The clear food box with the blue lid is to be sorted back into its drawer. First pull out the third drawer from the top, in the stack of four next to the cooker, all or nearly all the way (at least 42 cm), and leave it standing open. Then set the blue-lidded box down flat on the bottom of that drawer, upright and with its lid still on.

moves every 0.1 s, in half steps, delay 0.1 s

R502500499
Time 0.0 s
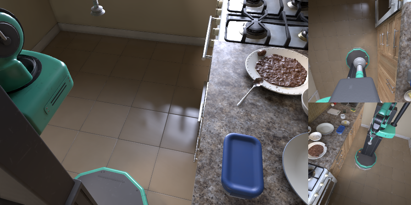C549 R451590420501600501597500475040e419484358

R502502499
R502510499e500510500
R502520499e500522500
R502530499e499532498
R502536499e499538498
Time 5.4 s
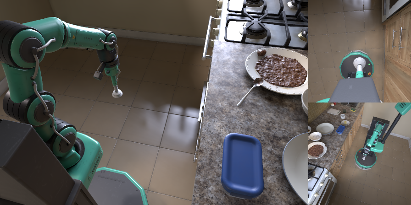C549 R451686420501600501597500475040e419578358

R501542498e500542500
R502540499e500542500
R502542499e500542500
R500540500e500542500
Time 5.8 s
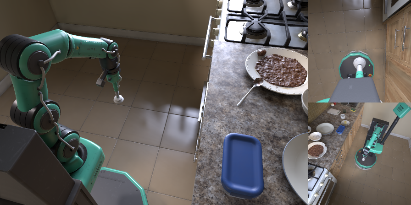C549 R451694420501600501597500475040e419587359

R502540499e500542500
R502540499e499542498
R502544499e500542500
R500542500e500542500
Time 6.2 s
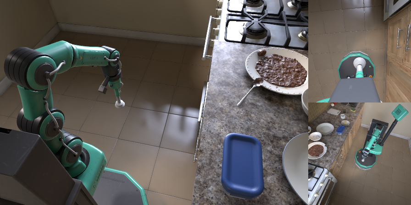C549 R451703420501600501597500475040e419596358

R499538498e499542498
R502530499e496540493
R502520499e496530495
Re499516498
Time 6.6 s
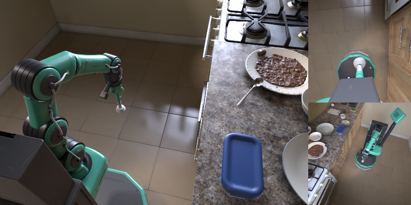C549 R451710420501600501597500475040e419604358

hold
hold
hold
hold
R507508502502504499500
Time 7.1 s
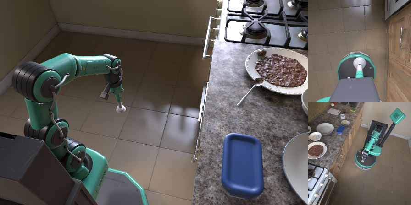C549 R451710420501600501597500475040e419604358

R512512507506508498500
R522518510510514497500
R529522513512520497500
R536528517515526496500
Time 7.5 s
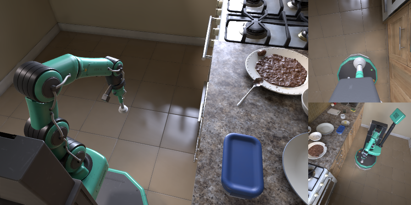C549 R455713422503600506594500466040e420605359

R543530519519530495500
R547530520519532495500
R550530521521532494500
R550530521521532492500
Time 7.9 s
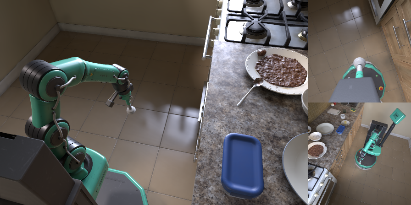C549 R464719427509598519584503446040e422606361

R549532519521534492500
R549530519521534494500
R549530517521532494500
R551528517521532494500
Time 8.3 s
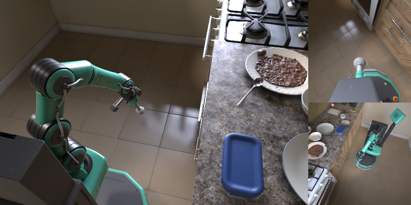C549 R474726431519594529570509429040e426608365

R549530517521532494500
R549528519523532493500
R547528518522532496500
R549526517522532496500
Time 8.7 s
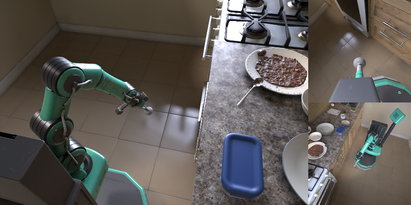C549 R484732434529588538552519416040e432611370

R549528517523534493500
R548528515523534493500
R548526515523532493500
R548524515521532494500
